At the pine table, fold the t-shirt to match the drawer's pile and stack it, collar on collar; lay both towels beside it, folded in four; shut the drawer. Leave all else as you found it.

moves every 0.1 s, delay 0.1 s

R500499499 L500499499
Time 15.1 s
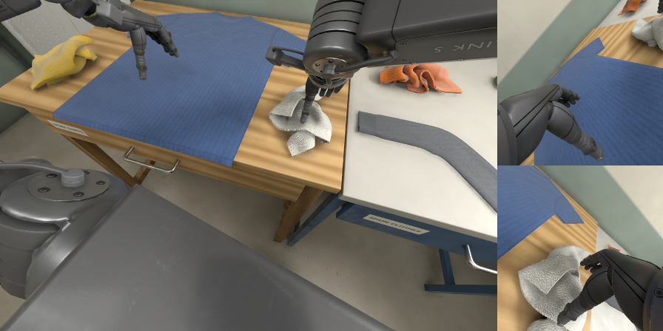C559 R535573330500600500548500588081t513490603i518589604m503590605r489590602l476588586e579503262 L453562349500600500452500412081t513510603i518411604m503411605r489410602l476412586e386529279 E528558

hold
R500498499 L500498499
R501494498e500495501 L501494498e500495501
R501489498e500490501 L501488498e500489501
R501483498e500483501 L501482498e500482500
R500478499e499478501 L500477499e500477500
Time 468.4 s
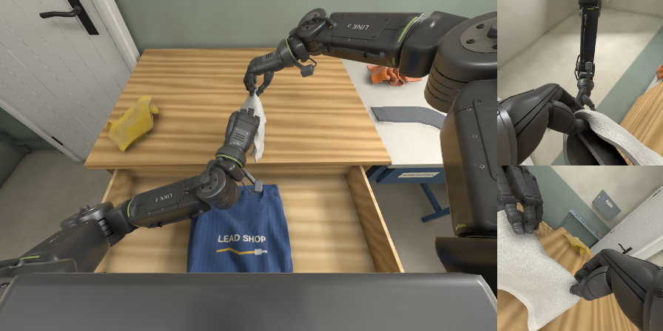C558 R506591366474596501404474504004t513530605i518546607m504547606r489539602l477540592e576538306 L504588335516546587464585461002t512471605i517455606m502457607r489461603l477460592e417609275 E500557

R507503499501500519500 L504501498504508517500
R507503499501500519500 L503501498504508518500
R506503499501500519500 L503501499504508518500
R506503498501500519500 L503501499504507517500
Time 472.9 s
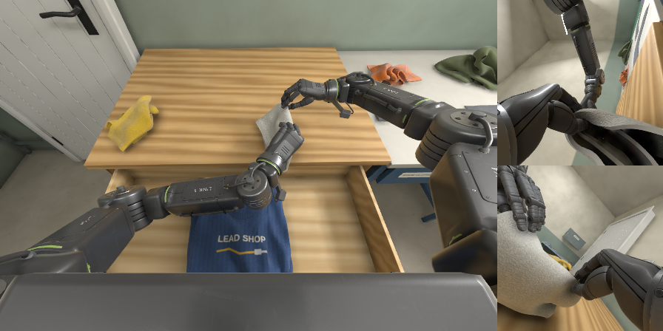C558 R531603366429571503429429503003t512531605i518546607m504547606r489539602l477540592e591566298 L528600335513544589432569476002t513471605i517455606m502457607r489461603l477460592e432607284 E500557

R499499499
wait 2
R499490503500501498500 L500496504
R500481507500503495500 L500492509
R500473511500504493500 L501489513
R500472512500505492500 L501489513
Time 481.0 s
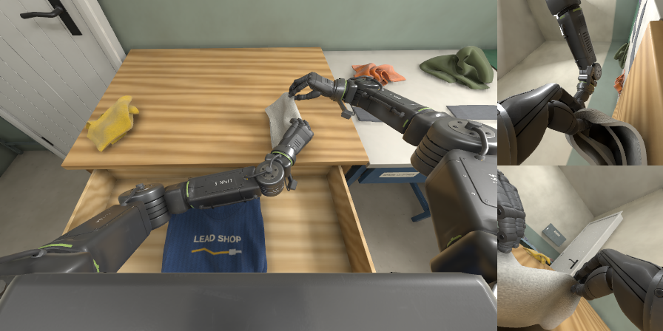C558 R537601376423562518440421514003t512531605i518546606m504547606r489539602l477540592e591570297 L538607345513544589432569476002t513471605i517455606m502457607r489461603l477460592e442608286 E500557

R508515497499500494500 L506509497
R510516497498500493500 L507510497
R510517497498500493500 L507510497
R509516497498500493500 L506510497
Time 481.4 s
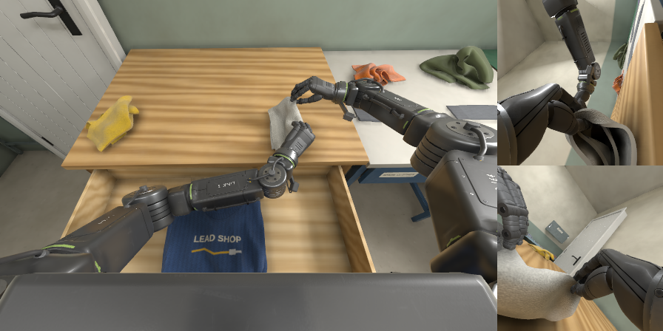C558 R539605375427566517436425515003t512531605i518546606m504547606r489538602l477540592e591571297 L540610345513544589432569476002t513471605i517455606m502457607r489461603l477460592e444609285 E500557

R507515496498500492500 L505509496498499498500
R506515496499500491500 L505509495497497496500
R505513495499500491500 L504508494496496494500
R505513495498500491500 L504508494495496494500
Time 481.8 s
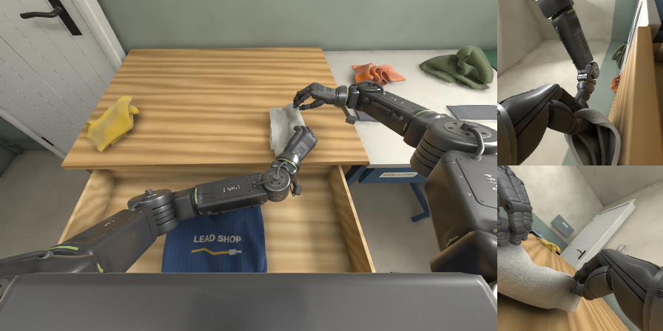C558 R543611374433572515430431517003t512530605i518545606m504547606r489538602l477540592e591571297 L542613344513545588433570474002t513471605i517455606m502457607r489461603l477460592e447611283 E500557

R505513495498500491500 L504508494495496494500
R504512495498500491500 L504507495495496494500
R502508496 L503505496
R501504497499500496500
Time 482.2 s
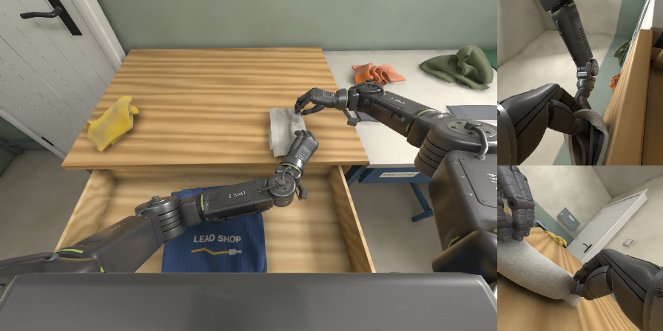C558 R545616373440579514423439518003t512530605i518545606m504547606r489538602l477540592e592570297 L544616342512549586439573467002t513471605i517455606m502457607r489461603l477460592e450613280 E500557

hold
L499500499500500499500
hold
hold
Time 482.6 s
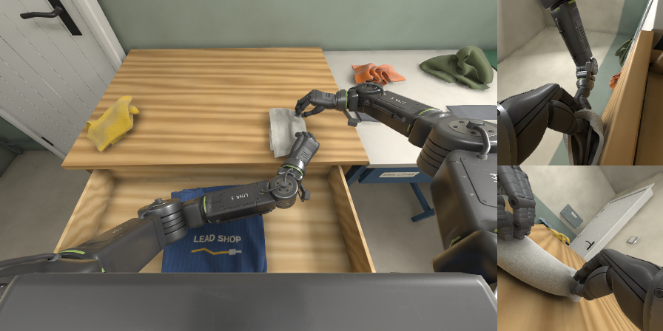C558 R545617373443581513421441518003t512530605i518545606m504547605r489538602l477540592e593569297 L544617342512550586441573466002t513471605i517455606m502457607r489461603l477460592e451614279 E500557

hold
B496498500
B485492501
L500498497 B474486502
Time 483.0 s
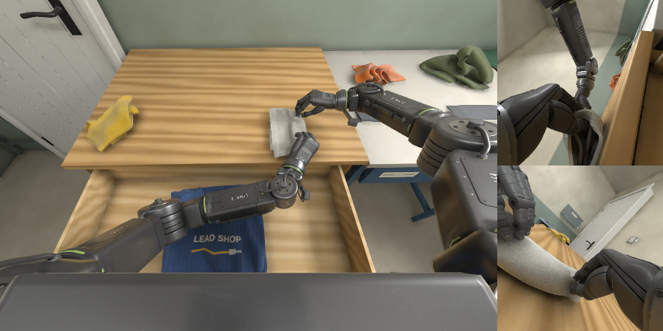C558 R545617373443581513421442519003t512530605i518545606m504547605r489538602l477540592e593569296 L544617342512550586442574466002t513471605i517455606m502457607r489461603l477460592e451614278 E500557

B469484502
B473486501
B486493500
hold
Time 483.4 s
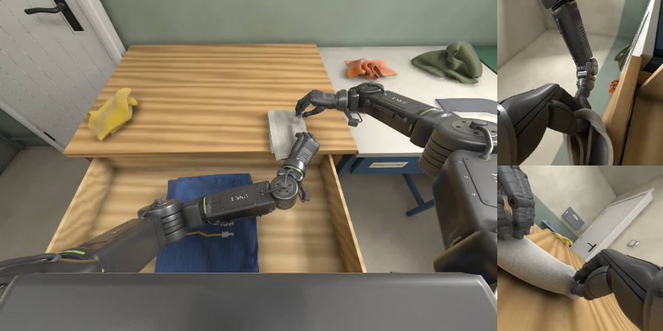C558 R545617373443581514421441518003t512530605i518545606m504547605r489538602l477540592e592569298 L544616342512549586441574466002t513471605i517455606m502457607r489461603l477460592e450614280 E500557

hold
hold
hold
hold
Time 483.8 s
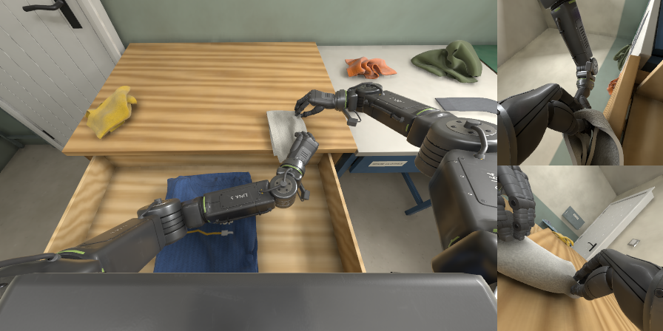C558 R545618373443581513421442519003t512530605i518545606m504547606r489538602l477540592e593569296 L544617342512550586442573465002t513471605i517455606m502457607r489461603l477460592e452614278 E500557

hold
hold
hold
hold
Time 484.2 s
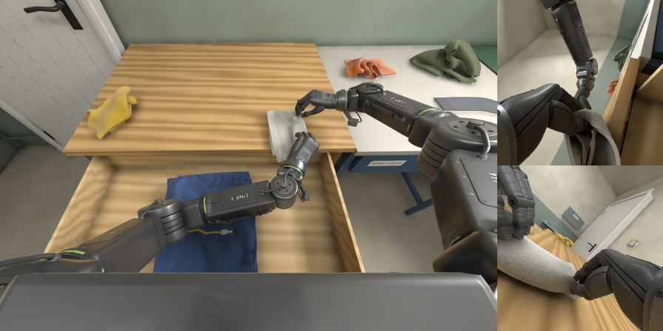C558 R545617373443581513421441518003t512530605i518545606m504547606r489538602l477540592e593569297 L544617342512550586442574466002t513471605i517455606m502457607r489461603l477460592e451614279 E500557

R499498498
hold
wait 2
L500499500t501488496i500507498m501502498r500497500l499497500
Lt500497498i500498499m501494499r499490500l498489501
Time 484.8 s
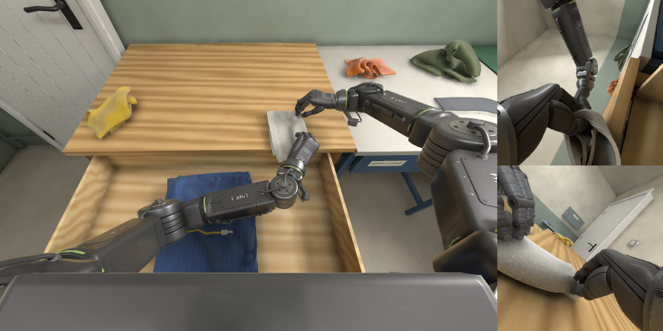C558 R545617373443581513421441518003t512530605i518545606m504547605r489538602l477540592e593569297 L544617342512550586442574466002t513471605i517455606m502457607r489461603l477460592e451614279 E500557

L501500500t500503499i500492499m501490500r499486500l499483501
Lt499505499i500491499m501489499r501490500l501488500
L500500498t500506500i500490499r501493499l501493499
L499499492t500503500i500496500m500497499r501496500l501498499
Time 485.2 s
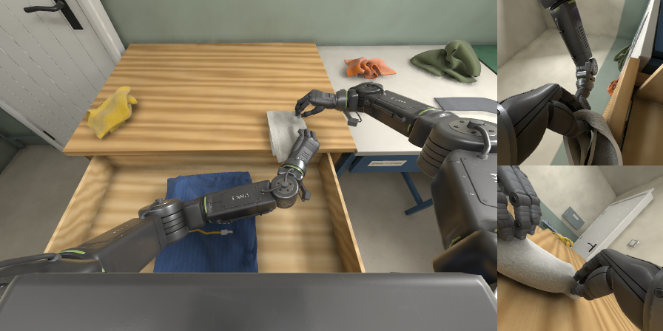C558 R545617373443581513421441518003t512530605i518545606m504547605r489538602l477540592e593569297 L545617342512550586442574466012t513473604i518449605m503448606r488449603l476446593e451614279 E500557

L498499485
L498498480
L497498477
L496498474
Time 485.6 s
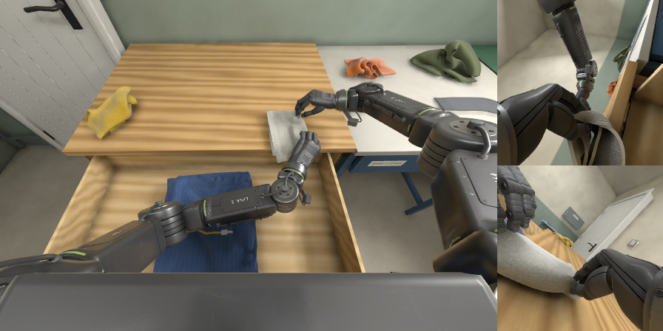C558 R545617373443581513421441518003t512530605i518545606m504547605r489538602l477540592e593569297 L545617338512550586442573466018t513476604i518445605m503445605r489446602l476444592e451615277 E500557

L495498471
L494498469e493507489
L492497469e492506489
L483493475497498497500e486506490
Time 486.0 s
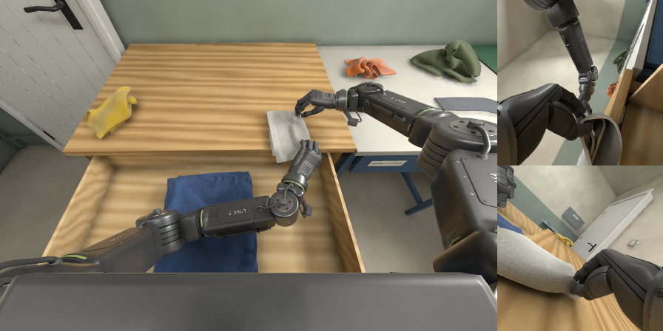C558 R545617373443581513421441518003t512530605i518545606m504547605r489538602l477540592e593569297 L543616329512550586442573466018t513476604i518445605m503445605r489445603l476444592e449617273 E500557

L473489481494496495500e481505489
L466486486492495493500e477505489
L465485488492495493500e477504489
L474489492
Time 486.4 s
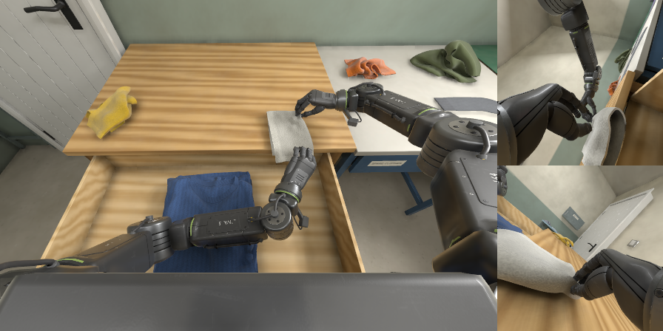C558 R545617373443581513421441518003t512530605i518545606m504547606r489538602l477540592e593569297 L536614322512554583446574460018t513476604i518445605m503445605r489445603l476444592e443619270 E500557

L485493495497498497500
L494497498
hold
hold
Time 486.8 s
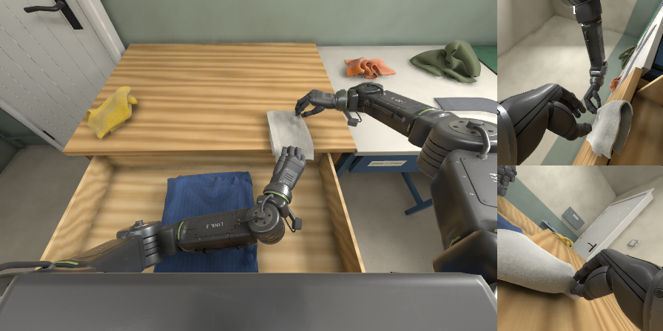C558 R545617373443581513421441518003t512530605i518545606m504547605r489538602l477540592e593569297 L530611320512557581450574455018t513476604i518445605m503445605r489445603l476444592e439620268 E500557

hold
L499499499502503505500t500499500r500501500l500501500
L500499499504507511500t500494499i500502500m500501500
L500499499505510515500t500498500m500502500
L500499498506511516500t500497500m500501500
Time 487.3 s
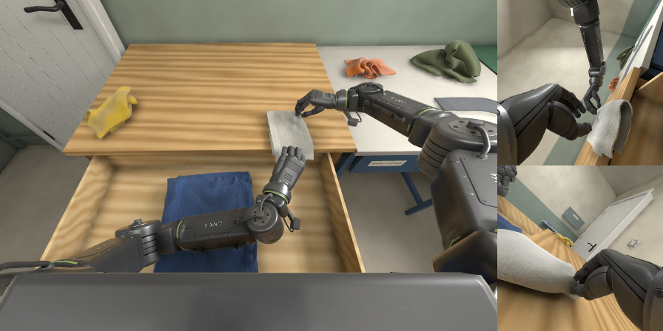C558 R545617373443581513421441518003t512530605i518545606m504547606r489538602l477540592e593569297 L530611321512557582446572457017t513475604i518446605m503445605r489446603l476444592e438619269 E500557

L500499498506511517500t500494498i500503499m500502499
L500499498506511516500t500501500i500501500m500501500
L500499498505511517500e487482522
L499499498505511517500
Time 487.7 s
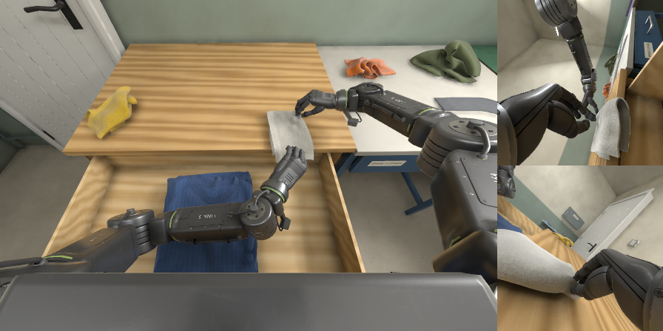C558 R545617373443581513421441518003t512530605i518545606m504547605r489538602l477540592e593569297 L530611320512553584428563470009t513470603i518448605m503448605r489446602l476445592e434615274 E500557

L500499499505512517500i500499500
L500499499506512516500
L500499499506511516500
L499499498505511517500
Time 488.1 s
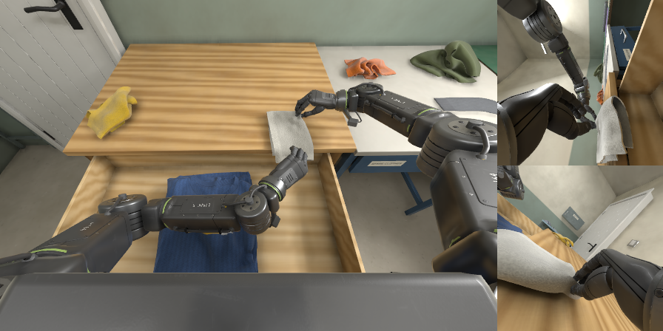C558 R545617373443581513421441518003t512530605i518545606m504547606r489538602l477540592e593570297 L531611320513550586414549484014t513474604i518447605m503448605r489446602l476445592e430609281 E500557

L499499498505511517500
L499499498505511517500
L500499499506511516500
L500499499506511517500
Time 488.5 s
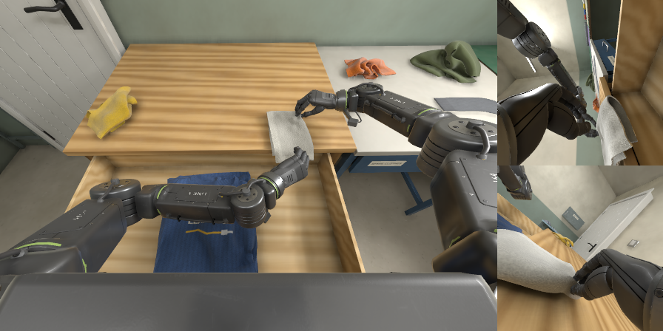C558 R545617373443581513421441518003t512530605i518545606m504547606r489538602l477540592e593570297 L531611320514547587405532498014t513474604i518447605m503448605r489446602l476445592e428603288 E500557

L500500499506511517500e497472522
L500500498506511517500
L500502499507511516500
L500503499507510516500
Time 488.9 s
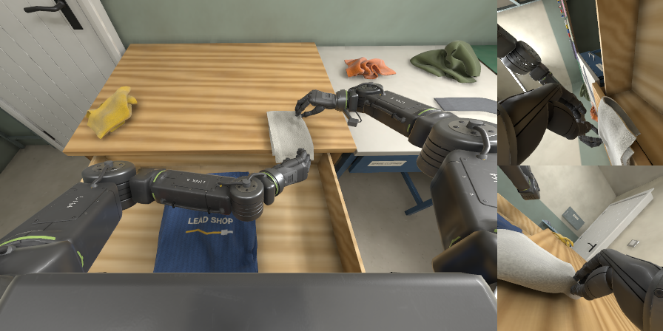C558 R545617373443581513421441518003t512530605i518545606m504547606r489538602l477540592e593570297 L531611320516544588402513512014t513474604i518447605m503448605r489446602l476445592e427594294 E500557

L500505499508510516500
L500505499509509516500
L500506499509509516500
L500506499509509516500
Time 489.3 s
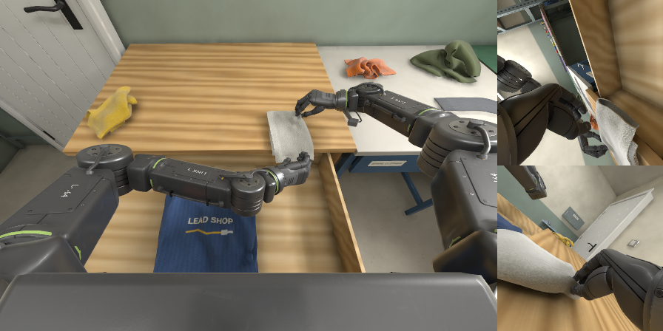C558 R545617373443581513421441518003t512530605i518545606m504547605r489538602l477540592e593569297 L532612320519538590403493523014t513474604i518447605m503448605r489446602l476445592e428587299 E500557

L500506499509510516500
L500506499509510516500
L500507499509509516500
L500507499510509516500
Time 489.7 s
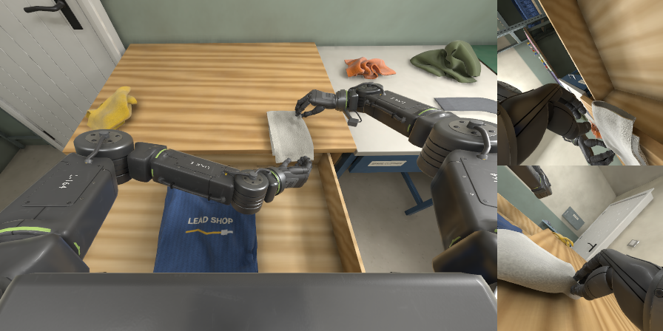C558 R545617373443581513421441518003t512530605i518545606m504547606r489538602l477540592e593569297 L532614320523532592409473532014t513474604i518447605m503448605r489446602l476445592e430581303 E500557

L500506499510509516500e512476511
L500506499510509517500
L500507499509509517500
L500507499509509516500
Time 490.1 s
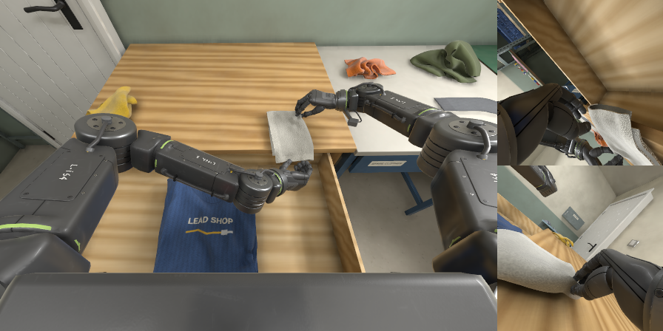C558 R545617373443581513421441518003t512530605i518545606m504547606r489538602l477540592e593569297 L532616320527526593420453537014t513474604i518447605m503448605r489446602l476445592e434574306 E500557

L499507499509509516500
L499507500510508516500
L499508500510507515500
L500509500510506515500
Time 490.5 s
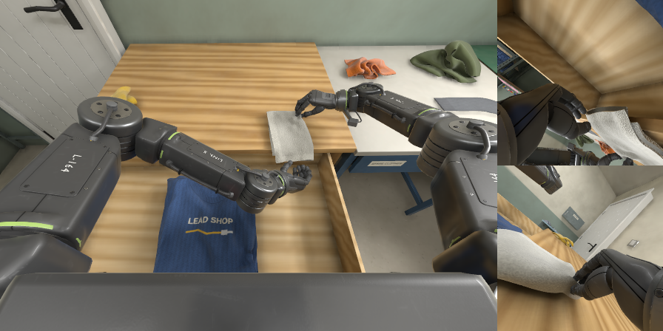C558 R545617373443581513421441518003t512530605i518545606m504547606r489538602l477540592e593570297 L533619320532522592434435538014t513474604i518447605m503448605r489446602l476445592e439567309 E500557

L500510500510505515500e516497502
L500511500510504515500e515505500
L500511501510504514500e513505500
L499511501510504514500e511508499
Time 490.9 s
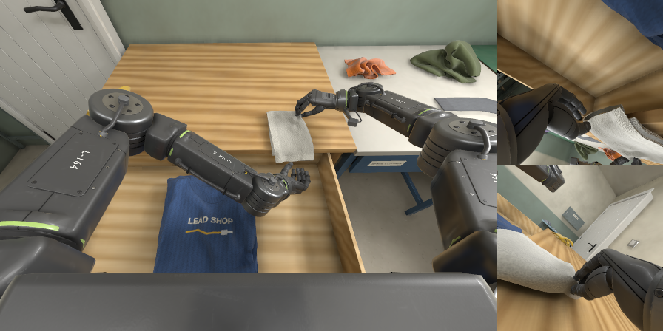C558 R545617373443581513421441518003t512530605i518545606m504547605r489538602l477540592e593569297 L533622320534516592449421533014t513474604i518447605m503448605r489446602l476445592e444565309 E500557

L499511501510503514500e511511498
L500511500511503514500e513510498
L500511500511503514500
L500511501511504514500
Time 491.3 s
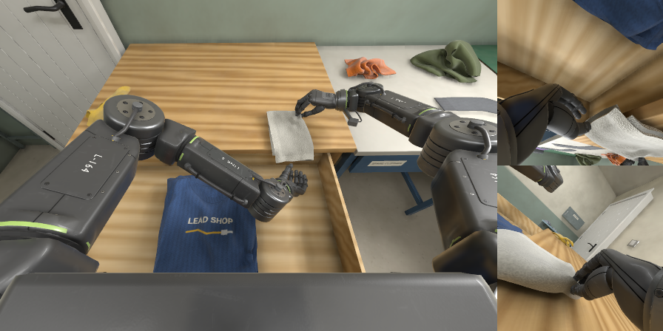C558 R545617373443581513421441518003t512530605i518545606m504547606r489538602l477540592e593569296 L533625321536511593463410525014t513474604i518447605m503448605r489446602l476445592e448568309 E500557

L499511501510504514500
L499511501510503514500e514506498
L499511501510503514500e511513496
L500511501511503514500e508519494
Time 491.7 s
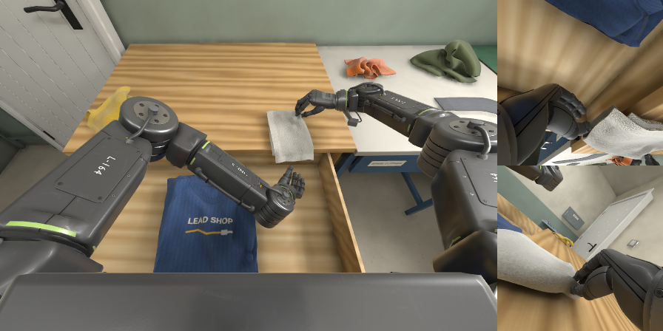C558 R545617373443581513421441518003t512530605i518545606m504547606r489538602l477540592e593569297 L533629321539506592479403515014t513474604i518447605m503448605r489446602l476445592e454569309 E500557

L500511501511504514500e506521493
L499511501510503513500e505520493
L499508500507502509500e503515495
hold
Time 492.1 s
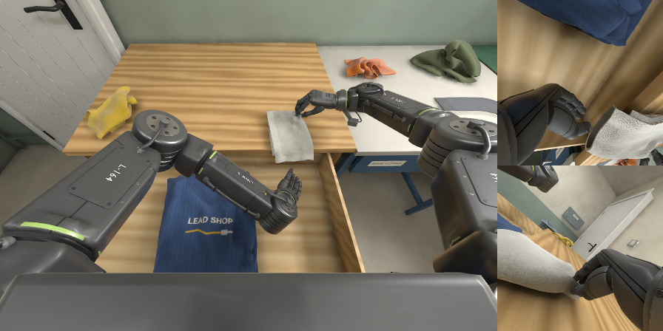C558 R545617373443581513421441518003t512530605i518545606m504547606r489538602l477540592e593569297 L534633322542501591496400503014t513474604i518447605m503448605r489446602l476445592e456575306 E500557

hold
hold
hold
Lt499509501
Lt499510501
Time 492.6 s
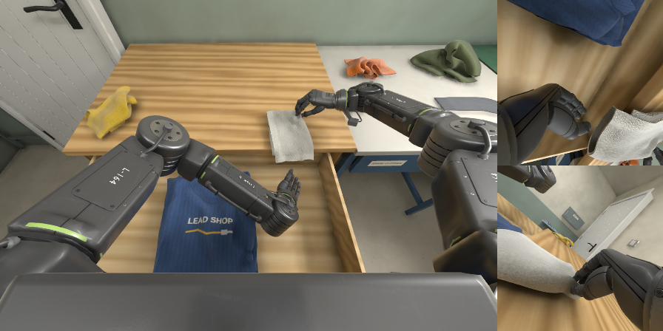C558 R545617373443581513421441518003t512530605i518545606m504547606r489538602l477540592e593569297 L534634322542500591500400500014t513474604i518447605m503448605r489446602l476445592e457577306 E500557

Lt498512501
Lt498513500
Lt498513500
Lt498513499
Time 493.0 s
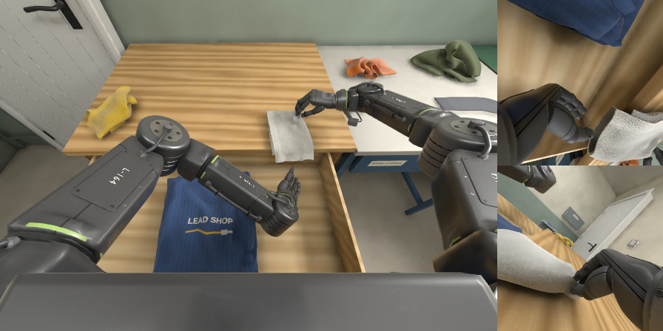C558 R545617373443581513421441518003t512530605i518545606m504547606r489538602l477540592e593569297 L534634322542500591500400500026t511486605i518447605m503448605r489446602l476445592e457577306 E500557

Lt498513498
Lt498511498
Lt498509499
Lt499507499
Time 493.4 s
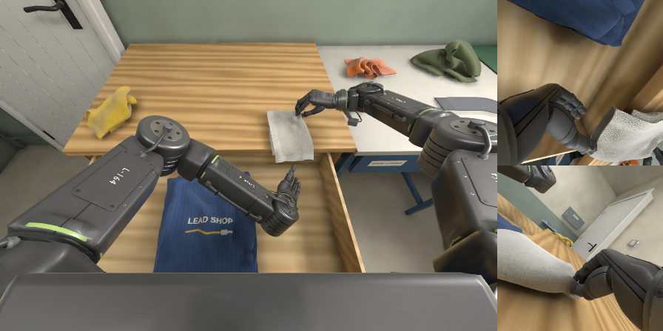C558 R545617373443581513421441518003t512530605i518545606m504547606r489538602l477540592e593569297 L534634322542500591500400500042t509502604i518447605m503448605r489446602l476445592e457577306 E500557

Lt499507498
Lt499509497
Lt499508497
Lt499507497
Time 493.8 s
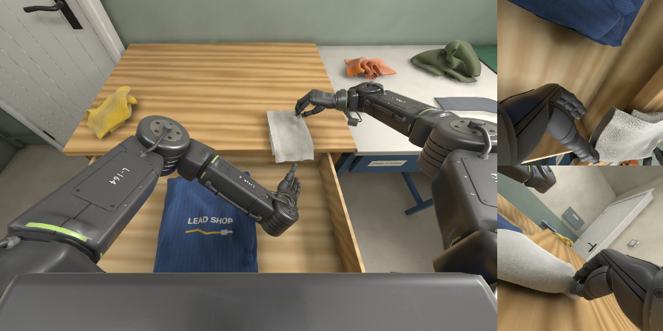C558 R545617373443581513421441518003t512530605i518545606m504547606r489538602l477540592e593569297 L534634322542500591500400500053t507513601i518447605m503448605r489446602l476445592e457577306 E500557

L499501506t499507497
L500504519t499505498
L500504527
L500502527t500505497e493499501
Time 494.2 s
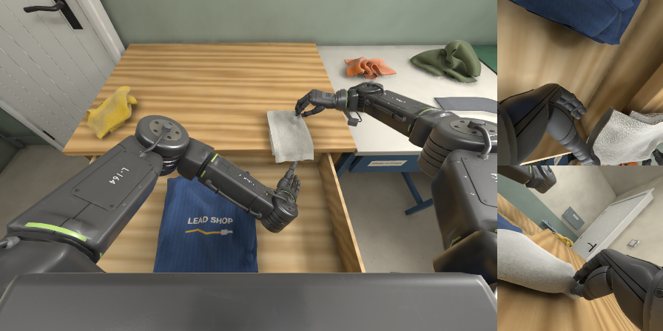C558 R545617373443581513421441518003t512530605i518545606m504547606r489538602l477540592e593569297 L534635326542500591500400500057t506517600i518447605m503448605r489446602l476445592e456577306 E500557

L499499522t500504498e492502500
L499498519t500504498e491504499
L499496515t500501499e492502500
L499493510e495498501
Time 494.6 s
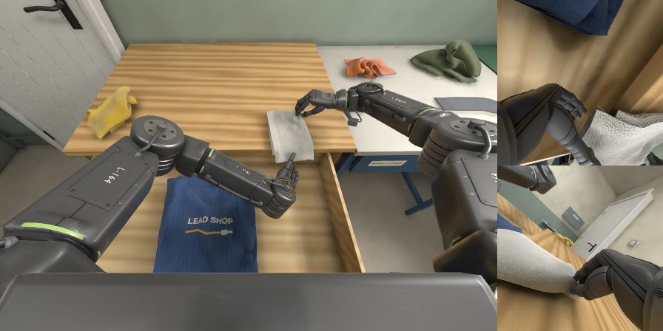C558 R545617373443581513421441518003t512530605i518545606m504547606r489538602l477540592e593569296 L534635333542500591500400500061t506521598i518447605m503448605r489446602l476445592e454577306 E500557

L499492506e496495502
L499490504e497495502
L499489503
L499487501
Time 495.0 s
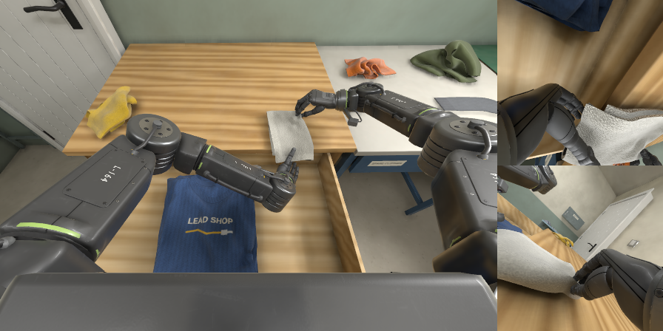C558 R545617373443581513421441518003t512530605i518545606m504547606r489538602l477540592e593569296 L534632336542500591500400500062t506522597i518447605m503448605r489446602l476445592e453577306 E500557

L499485499
L499484498
L499484498t501501500
L499485498t502501500
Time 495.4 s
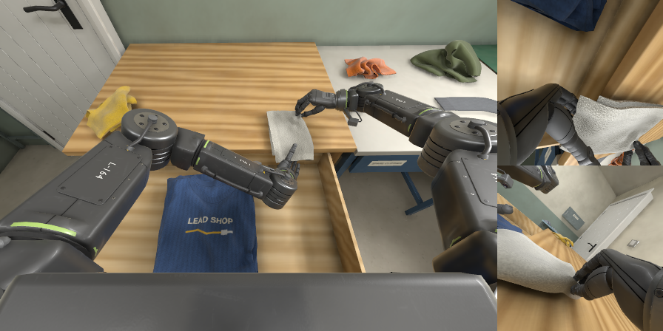C558 R545617373443581513421441518003t512530605i518545606m504547606r489538602l477540592e593569296 L534628336542500591500400500062t506522597i518447605m503448605r489446602l476445592e452574307 E500557

L499487498t501501500
L499487498t499499500
L500489498
hold
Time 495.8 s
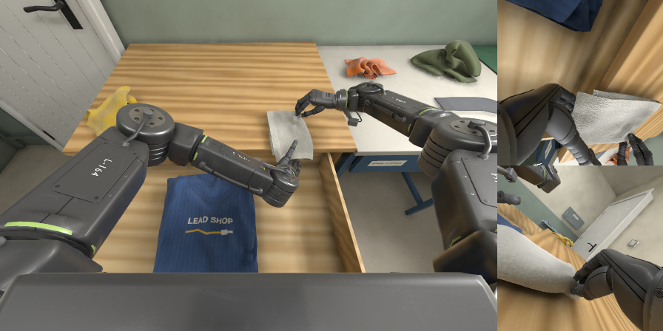C558 R545617373443581513421441518003t512530605i518545606m504547605r489538602l477540592e593569296 L534623336542500591500400500062t507522597i518447605m503448605r489446602l476445592e451572308 E500557

Lt499498501
Lt501498501
Lt500498501
hold
Li500502500m500503500r500503500l500503500
Lt500495502l499502500
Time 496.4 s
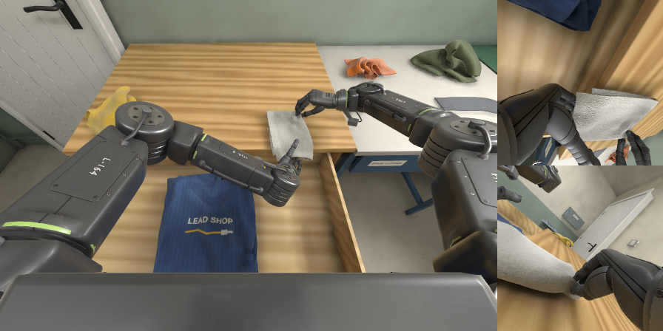C558 R545617373443581513421441518003t512530605i518545606m504547606r489538602l477540592e593569296 L534622335542500591500400500059t506519598i518447605m503448605r489446602l476445592e451571308 E500557

Lt501491504l499502500
Lt501495502i500502500m500503500r500502500l500502500
Lt502490504i500502500r500503500l500502500
Lt501491503i500502500m500503500l500502500
